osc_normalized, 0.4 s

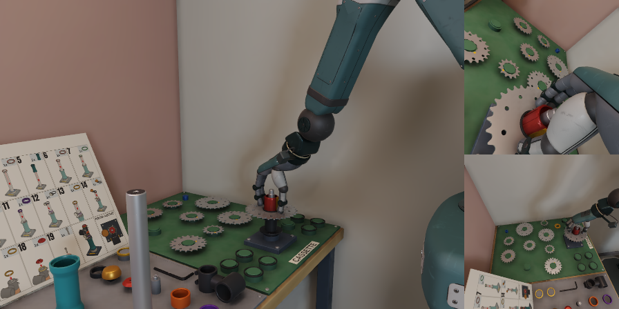R 523 -126 101, 1 0 -100, 96 -29 2, 50, tips 15 15 125, 21 79 125, 4 79 125. Base. Camera 83 632 405, 58 -79 -20, -81 -59 -1

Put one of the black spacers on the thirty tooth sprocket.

[0.001, 0.000, 0.053, 0.000, 0.000, 0.000, -0.27, -0.001, -0.048, -0.007, 0.000, 0.041, 0.000, 0.000, 0.036, 0.000, 0.000, 0.000, 0.000]
